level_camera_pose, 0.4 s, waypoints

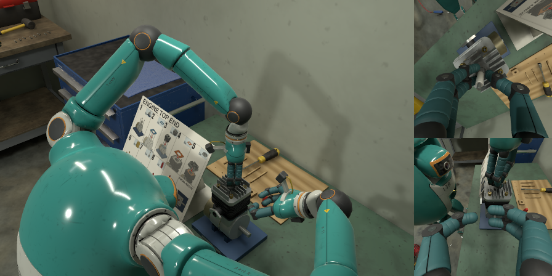R 134 729 696, -59 56 58, 71 1 70, 16, tips 0 -17 129, 12 16 130, -12 16 131. L 78 773 832, -2 100 -3, -2 3 100, 6, tips 0 11 145, 12 -13 147, -12 -9 146. Base. Camera 1017, 0 60 80, 100 0 0
R534682424441556558571501570016t500500500i500500500m500500500 L520693458498600497498503600006t500500500i500500500m500500500 B500500500

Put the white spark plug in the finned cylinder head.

Rt500499500 L520693458501600501571498570000t500490496i500510496m500506498
